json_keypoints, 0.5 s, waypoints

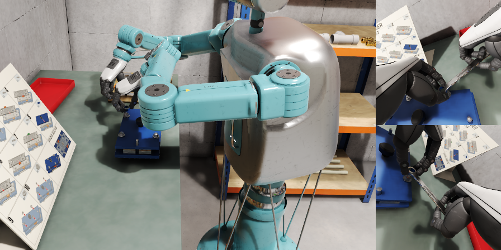R 523 -195 73, 0 0 -100, 74 67 0, 0, tips 18 39 106, 20 51 108, 7 44 68. L 478 -92 94, 10 -26 -96, -95 -32 -1, 16, tips 15 -30 125, 24 -60 125, 6 -61 125. Base. Camera 466 1002 635, -15 -86 -49, -99 15 5
{"right": {"points": [522.3, -195.1, 192.7, 515.1, -201.9, 72.7, 529.9, -188.5, 72.7], "thumb": [17.7, 39.5, 106.3], "index": [19.9, 50.9, 107.7], "middle": [6.6, 44.1, 67.6]}, "left": {"points": [466.2, -60.4, 208.8, 460.8, -97.4, 93.4, 494.7, -85.8, 93.7], "thumb": [14.9, -29.8, 124.7], "index": [23.8, -60.4, 125.4], "middle": [6.0, -60.9, 125.3]}, "base": [0.0, 0.0, 0.000]}

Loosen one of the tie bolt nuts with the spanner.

{"right": {"points": [520.6, -196.0, 190.7, 513.2, -202.9, 70.7, 528.1, -189.3, 70.7], "thumb": [17.6, 40.6, 105.0], "index": [20.0, 49.9, 106.7], "middle": [6.5, 44.2, 67.8]}, "left": {"points": [464.7, -59.1, 203.8, 461.2, -97.4, 88.9, 492.8, -86.4, 89.1], "thumb": [15.1, -32.2, 124.1], "index": [23.6, -59.6, 125.1], "middle": [6.0, -60.1, 125.0]}, "base": [-0.1, -0.1, 0.000]}
